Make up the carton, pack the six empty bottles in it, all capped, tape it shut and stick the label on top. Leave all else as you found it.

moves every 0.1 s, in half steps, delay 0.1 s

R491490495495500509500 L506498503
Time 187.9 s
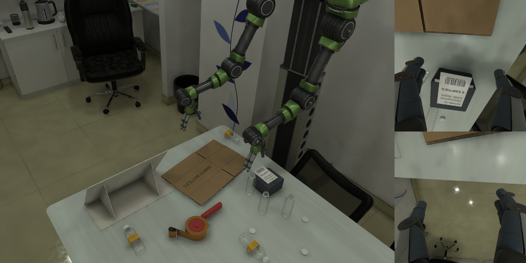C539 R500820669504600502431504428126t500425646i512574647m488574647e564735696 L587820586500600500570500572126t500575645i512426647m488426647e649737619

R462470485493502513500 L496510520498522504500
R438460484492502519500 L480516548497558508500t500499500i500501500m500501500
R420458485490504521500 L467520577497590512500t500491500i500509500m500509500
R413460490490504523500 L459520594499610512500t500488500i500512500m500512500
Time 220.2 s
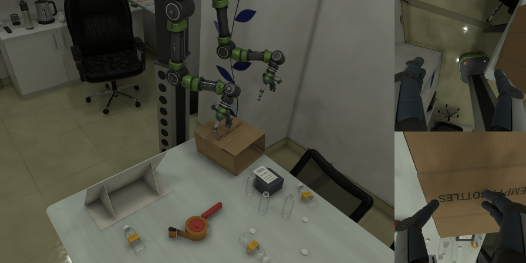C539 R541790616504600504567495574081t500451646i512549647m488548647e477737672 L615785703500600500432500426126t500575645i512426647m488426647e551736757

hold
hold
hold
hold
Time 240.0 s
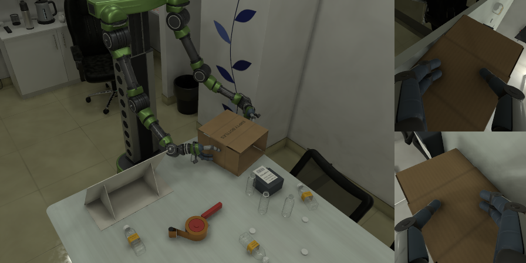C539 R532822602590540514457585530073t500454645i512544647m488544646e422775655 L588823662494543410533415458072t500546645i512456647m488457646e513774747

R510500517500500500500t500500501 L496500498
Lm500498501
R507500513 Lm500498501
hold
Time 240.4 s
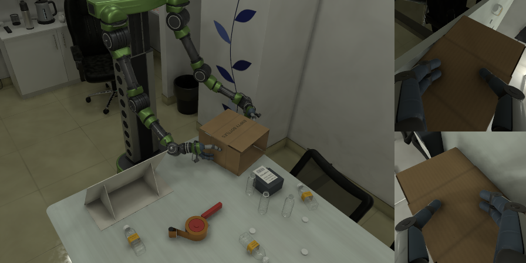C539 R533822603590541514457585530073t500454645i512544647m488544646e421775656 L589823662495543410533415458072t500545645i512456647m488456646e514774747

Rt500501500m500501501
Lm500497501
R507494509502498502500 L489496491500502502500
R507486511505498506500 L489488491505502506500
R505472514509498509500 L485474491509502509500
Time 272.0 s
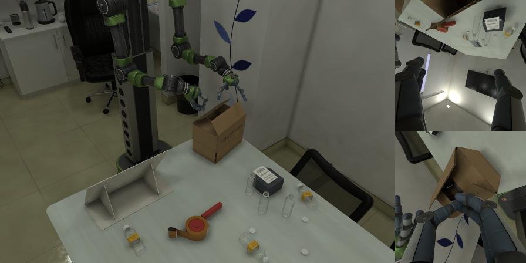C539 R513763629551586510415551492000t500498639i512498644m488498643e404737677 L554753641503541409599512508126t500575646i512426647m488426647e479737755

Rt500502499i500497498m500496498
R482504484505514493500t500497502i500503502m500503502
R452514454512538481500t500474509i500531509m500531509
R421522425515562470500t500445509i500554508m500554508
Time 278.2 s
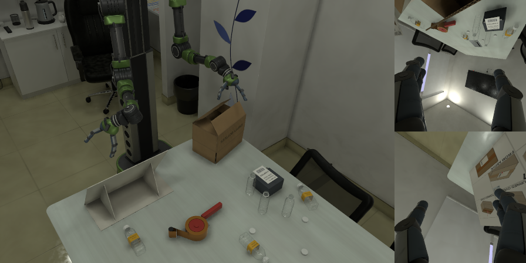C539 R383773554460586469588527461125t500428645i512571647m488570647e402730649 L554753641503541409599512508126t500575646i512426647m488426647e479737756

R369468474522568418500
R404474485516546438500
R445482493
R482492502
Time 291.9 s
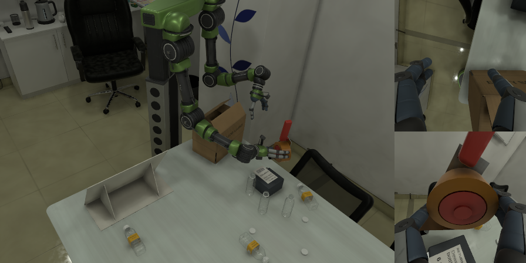C539 R616794577598515515521455413099t500445645i512561647m488560647e499765608 L598791660520597484430503428105t500562645i512440647m488440647e529768722

R498450502e502452498 L498452502e502452500
R498434502e502444498 L498436502e504444498
R498428502e502442500 L498430502e506442497
R496432502e502442500 L498434500e504442498
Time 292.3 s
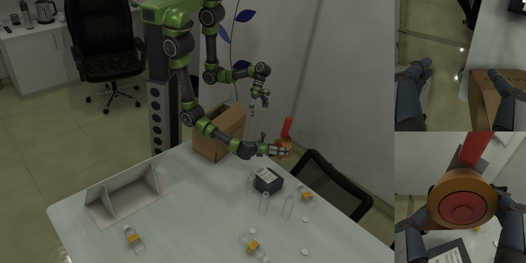C539 R616786577598515515521455413099t500445645i512561647m488560647e499757608 L598783660520597484430503428105t500562645i512440647m488440647e529760722

R496436502e502442498 L498438500e504442498
R498440502e502442498 L498442500e502442500
R498440500e504442498 L498442502e502442500
R498440500e504442498 L498442502e502442500
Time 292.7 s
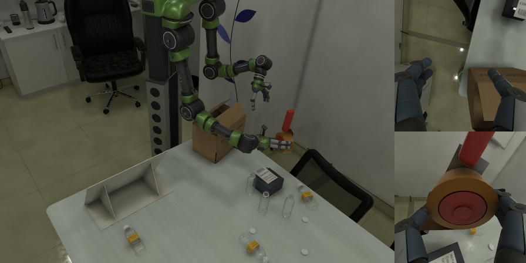C539 R616775577598515515521455413099t500445645i512561647m488560647e499748608 L598772660520597484430503428105t500562645i512440647m488440647e530750722

R498440502e502442498 L498442502e502442500
R498442502e502442498 L498444502e500442500
R498450502e504442498 L498452502e498444502
R498466502e504454498 L498468502e496456502
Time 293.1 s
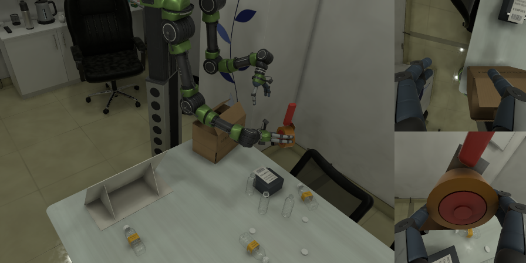C539 R616766577598515515521455413099t500445645i512561647m488560647e499738608 L598763660520597484430503428105t500562645i512440647m488440647e529741722

hold
hold
hold
hold
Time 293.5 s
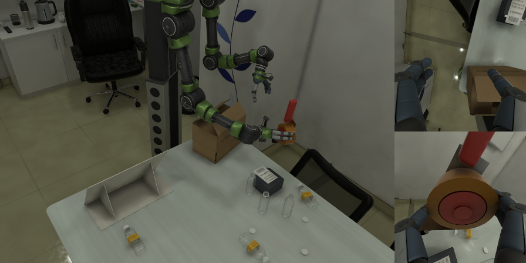C539 R616764577598515515521455413099t500445645i512561647m488560647e499735608 L598761660520597484430503428105t500562645i512440647m488440647e529738722

B499501498
B496505491
B491511480
R494494505 B487517469
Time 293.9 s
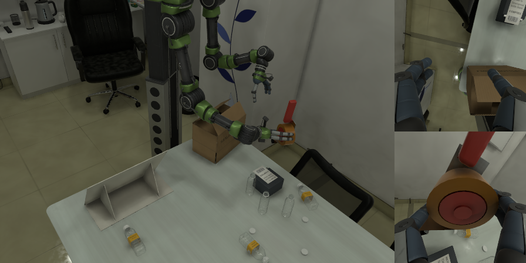C539 R613764575598515513519455413099t500445645i512561647m488560647e497735610 L597761659520597484428503430105t500562645i512440647m488440647e529738723

B483522459
B479527449
B476532441
B474536433
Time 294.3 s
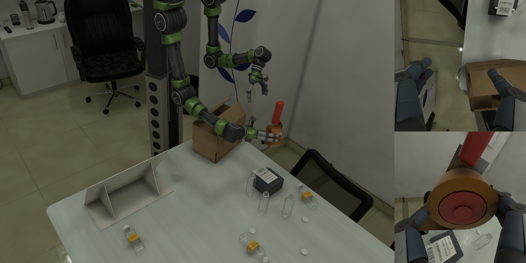C539 R590764572599515497504455411099t500445645i512561647m488560647e483735622 L588761657517597481418503443105t500562645i512440647m488440647e531738730

B472539427
B470542422
B469544419
B468546417
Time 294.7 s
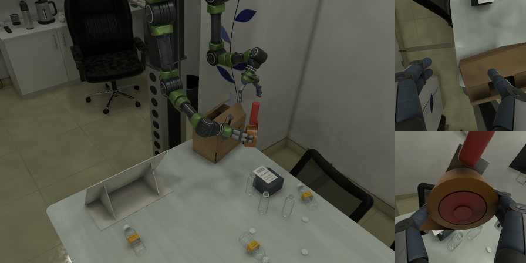C539 R563764571596515478487455412099t500445645i512561647m488560647e466735644 L577761655513597478408503460105t500562645i512440647m488440647e537738738

B468546416
Rt500538496i500468500m500467500 B468546417
B469544419
B470542423
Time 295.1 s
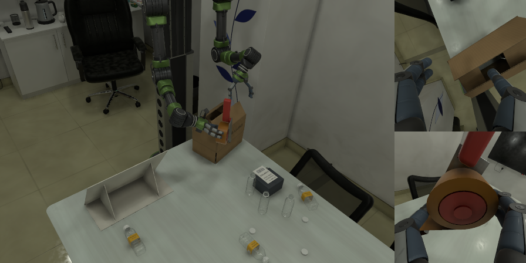C539 R527764580587515453464454419098t500445645i512561647m488560647e454735672 L563761657507597475401503486105t500562645i512440647m488440647e545738747

B472538428
B474535435
B477531442
B481526451
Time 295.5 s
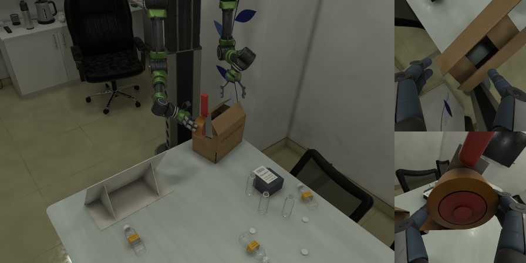C539 R504764591577515438450454426098t500445645i512561647m488560647e449735696 L554761660502597474400503504105t500562645i512440647m488440647e552738752

B484521460
B488515471
B492510481
hold
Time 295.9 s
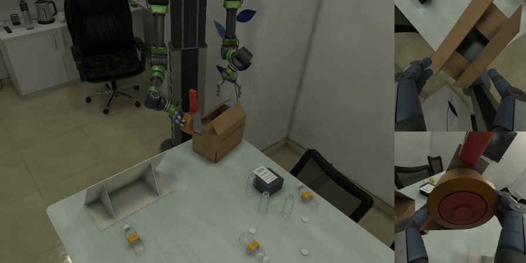C539 R496764596572515432445454430098t500445645i512561647m488560647e448735707 L550761662500597474401503511105t500562645i512440647m488440647e556738753

hold
hold
R498528500500500498500 L498498500498498500500 B500500499
R500556500500498498500 L498498502
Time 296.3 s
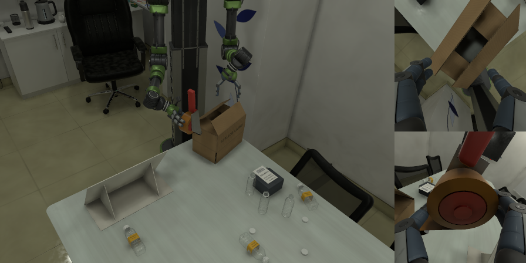C539 R495765596572515432444455430098t500445645i512561647m488560647e448735707 L550761661500597474401503511105t500562645i512440647m488440647e556738754

R500580500498498496500 L498496502
R500582500 L498496500500502500500
R498560500
L500498498
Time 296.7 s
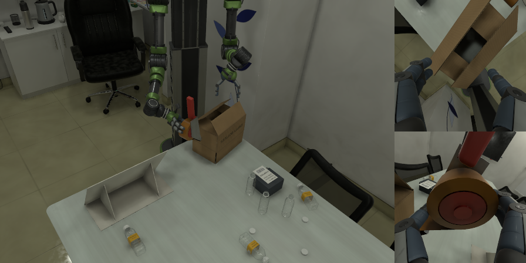C539 R495777596573513433444455430098t500445645i512561647m488560647e448733703 L549760661500596474401503511105t500562645i512440647m488440647e556738753

hold
R500500504
hold
hold
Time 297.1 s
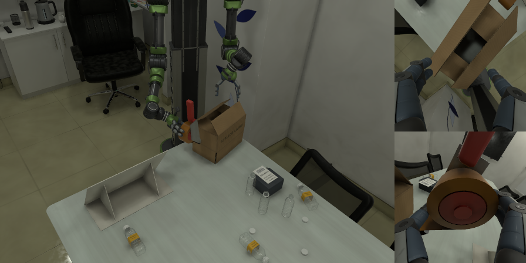C539 R495779595573513433444455430098t500445645i512561647m488560647e448733702 L549760660500597474401503512105t500562645i512440647m488440647e556738753

hold
hold
R500498502
hold
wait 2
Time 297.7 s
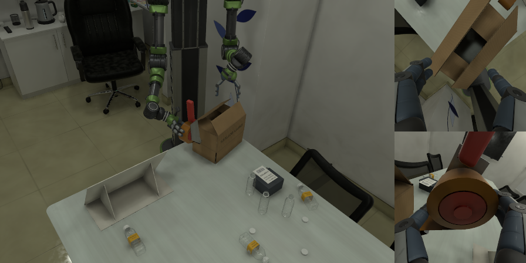C539 R495779595573514433444455430098t500445645i512561647m488560647e448733702 L549760660500597474401503512105t500562645i512440647m488440647e556738753

R503496506 L509532505500502500500
R505496508 L514564505
R507496511 L514584505
R507496511 L509584505500502498500
R507496513 L504576504
